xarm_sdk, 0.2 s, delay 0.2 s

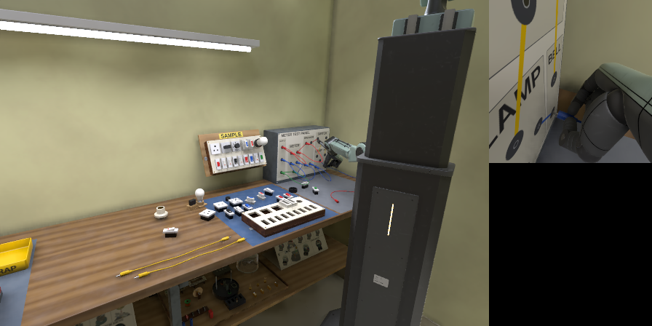R 608 536 49, 15 43 -89, 95 -32 0, 0, tips 22 42 129, 25 66 131, 8 54 77, -14 51 69. Base. Camera -1081 -137 551, 74 62 -26, 64 -77 0
arm.set_servo_cartesian([608.5, 536.2, 48.8, 180.0, -26.7, 71.1])
arm.set_gripper_position(0)
arm.move_thumb(22.3, 41.9, 128.7)
arm.move_index(24.6, 66.0, 131.1)
arm.move_middle(7.9, 53.8, 77.3)
arm.move_ring(-13.6, 51.0, 68.5)
base.move(0.0, 0.0, 0.0)

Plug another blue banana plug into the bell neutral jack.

arm.set_servo_cartesian([609.7, 548.3, 52.2, 179.9, -27.0, 71.2])
arm.move_thumb(25.8, 64.3, 115.7)
arm.move_index(29.8, 44.2, 115.4)
arm.move_middle(7.9, 54.3, 75.9)
arm.move_ring(-13.6, 51.7, 67.9)
base.move(0.1, 0.0, 0.0)
